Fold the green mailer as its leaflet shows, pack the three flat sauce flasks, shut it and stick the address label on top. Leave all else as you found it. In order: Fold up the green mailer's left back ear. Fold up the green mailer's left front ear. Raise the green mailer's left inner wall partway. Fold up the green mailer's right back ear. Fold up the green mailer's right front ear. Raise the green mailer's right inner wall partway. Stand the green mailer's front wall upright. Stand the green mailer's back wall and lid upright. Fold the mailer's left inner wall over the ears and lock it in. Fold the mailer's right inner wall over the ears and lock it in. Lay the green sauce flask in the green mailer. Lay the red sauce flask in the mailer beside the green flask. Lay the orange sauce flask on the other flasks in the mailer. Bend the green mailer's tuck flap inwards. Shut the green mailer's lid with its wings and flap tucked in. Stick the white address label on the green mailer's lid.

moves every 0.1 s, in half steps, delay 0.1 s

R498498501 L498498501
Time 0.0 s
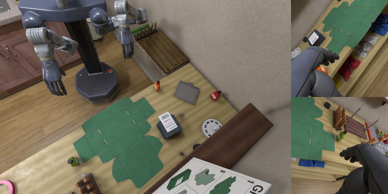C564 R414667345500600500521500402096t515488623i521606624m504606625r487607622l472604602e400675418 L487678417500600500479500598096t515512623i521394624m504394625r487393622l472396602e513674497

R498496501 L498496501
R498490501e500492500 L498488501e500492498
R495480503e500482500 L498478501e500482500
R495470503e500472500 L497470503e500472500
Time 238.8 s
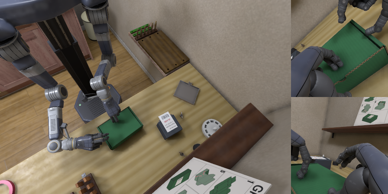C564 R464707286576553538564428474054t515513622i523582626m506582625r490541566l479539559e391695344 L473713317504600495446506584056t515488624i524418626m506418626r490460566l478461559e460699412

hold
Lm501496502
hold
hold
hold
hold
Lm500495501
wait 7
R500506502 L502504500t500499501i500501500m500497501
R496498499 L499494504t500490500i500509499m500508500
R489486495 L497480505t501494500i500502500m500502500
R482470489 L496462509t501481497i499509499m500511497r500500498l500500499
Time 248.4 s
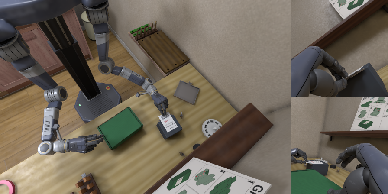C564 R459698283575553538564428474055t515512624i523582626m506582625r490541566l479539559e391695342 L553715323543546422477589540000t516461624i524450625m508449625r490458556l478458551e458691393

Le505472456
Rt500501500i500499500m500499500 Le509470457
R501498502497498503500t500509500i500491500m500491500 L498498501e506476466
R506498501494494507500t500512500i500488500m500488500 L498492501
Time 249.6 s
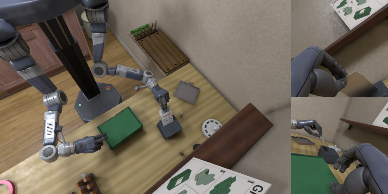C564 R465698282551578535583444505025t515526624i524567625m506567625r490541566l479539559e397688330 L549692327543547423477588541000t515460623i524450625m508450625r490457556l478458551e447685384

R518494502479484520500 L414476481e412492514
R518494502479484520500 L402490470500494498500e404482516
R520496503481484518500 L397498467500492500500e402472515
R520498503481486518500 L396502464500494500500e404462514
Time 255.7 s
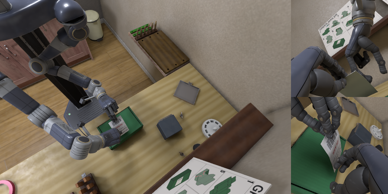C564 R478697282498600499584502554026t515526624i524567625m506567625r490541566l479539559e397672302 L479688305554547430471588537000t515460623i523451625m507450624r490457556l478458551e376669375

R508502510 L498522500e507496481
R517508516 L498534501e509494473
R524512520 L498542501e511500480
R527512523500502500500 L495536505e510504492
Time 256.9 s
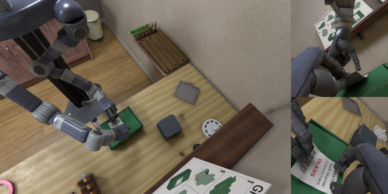C564 R489709291498600500584502554026t515526624i524567625m506567625r490541566l479539559e401671306 L476708308552552432469585541000t515460623i523451625m507450624r490457556l478458551e378669372

R501522506 L500516500524500518500e495470472
R498512501 L500508500517500514500
R496510501 L500502502
hold
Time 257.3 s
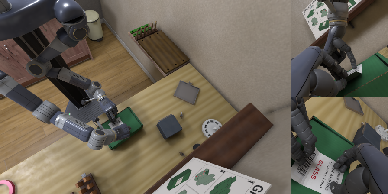C564 R489712292499600499584501554026t515526624i523567625m506567625r490541566l479539559e401671307 L476710309546564439461577551000t515461624i523451625m507450624r490457556l478458551e377665369

Rm500501501
Li498510496
hold
Rt500501500i500501501
hold
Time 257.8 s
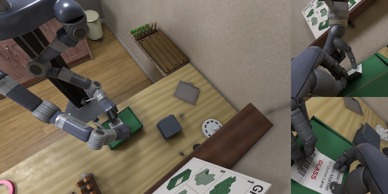C564 R489712292499600499584501554026t515526625i523567625m506567625r490541566l479539559e401671307 L476710309546564439461577551000t515461624i525451625m507450624r490457556l478458551e377665369

Rm501502501 L498498500503500503500t500491497i498505498m499505498
Ri501502500 L499496498509500506500t499500500i499500500m500500501
L501492494516500512500t500501500i500498500m500498500
Rm500502501 L501492494521500515500t500502499i500496500m500497499
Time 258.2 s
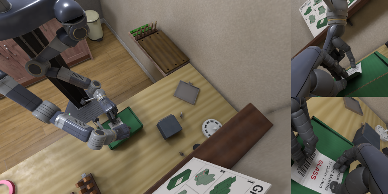C564 R489712291499600499584501554025t515527624i524567625m507567625r490541566l479539559e401671307 L476710308543570443457571556000t515463624i524450626m507450625r490457556l478458551e376663367

R496508501500500502500t500499500 L503494495524500518500t501503500i501494501m500496500
L503496495524500518500t501508500i500489500m500490500r500501502l500501501
L503498497524500518500t501509501m500491501r500504503l501503503
Rm500502502 L502500499526500519500t501508500i499494499r500501505l500502505
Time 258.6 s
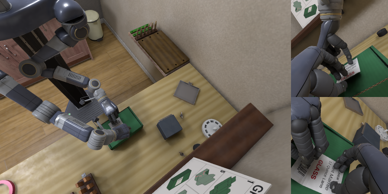C564 R489712291500600499584501554025t515527624i524567625m507567625r490541566l479539559e401672307 L476710308532585458448553567014t514469624i525441625m507441625r490458557l478460552e378653357

Rm500503502 L500500500526500519500t501506501r500501503l500501503
Ri500502501 L500500502526500519500r500499505l500500502
Rm499503502 L500502502526500521500r500501505l501500502
L500502502524502520500r500501505e555408443
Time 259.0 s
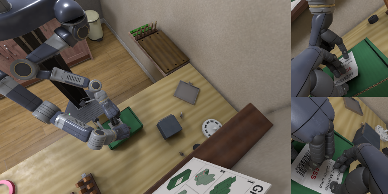C564 R489712291500600499584501554026t515526624i524567626m507567625r490541566l479539559e401672307 L476711308519595475442531575021t515474625i524438625m507438625r490459563l478461556e386636344

L500500502519502515500t500496500r500500502
R498510501i500501500m500503501 L497500505t500494499r500500501l500500502
L494500509
L491500510t500497500l500500502
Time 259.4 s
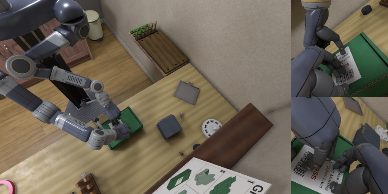C564 R489712292500600499584501554026t515526624i524567626m506567625r490541566l479539559e401672307 L475711309512598483441521578017t515470624i524438625m507438625r490460566l479461558e391627339

L491500510
L494500509
Rm500504502 L496500507
hold
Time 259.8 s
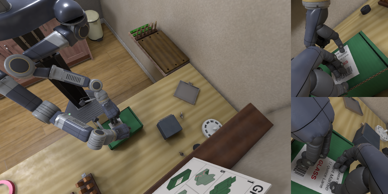C564 R489712292500600499584501554026t515526624i524567626m506567625r490541566l479539559e401672307 L474711311513598483441521578016t515468625i524438625m507438625r490460566l479461559e389627340

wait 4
L498502500
hold
Rm501505502
Ri499501500
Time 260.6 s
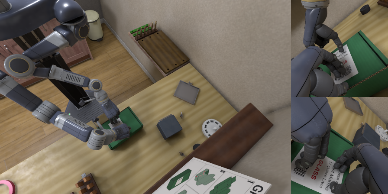C564 R489712291500600499584501554026t515526624i523568625m506567625r490541566l479539559e401672307 L474711311513598483441521578015t515468625i524438625m507438625r490460566l479461559e389627340

hold
L501496504t500504500i500496500m500496500
L502480517499500498500t500512500i500487500m500487500
Ri501500500 L505464530495500495500t500520500i500480500m500480500
L519456548493500494500t500525500i500475500m500475500
L539456561491500494500t500527500i500474500m500474500e527518484
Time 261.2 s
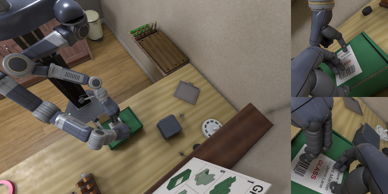C564 R489712291500600499584501554026t515526624i523568625m507567625r490541566l479539559e401672307 L475706315515597481441524577046t515483625i524423625m507423625r490460566l479461559e387628342

Rm500505502 L558464568493500496500t500525498i499479500m499475500e554530466
L568472568493500496500e578546459
L572476569493500496500t500508498i500493499e592556461
L572478569493500494500e605554466
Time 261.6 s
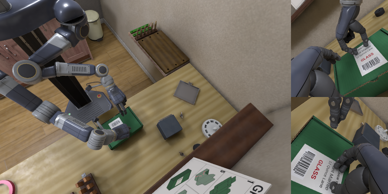C564 R489712291500600499584501554026t515526624i524568625m507567625r490541566l479539559e401672307 L488698329519595476442531576096t515510623i523397625m506395626r490460566l479461559e402637334

L572476569493500494500e615552475
Rt500501500 L568476566495500497500e617548485
L553482552495500497500e598534495
L537488536
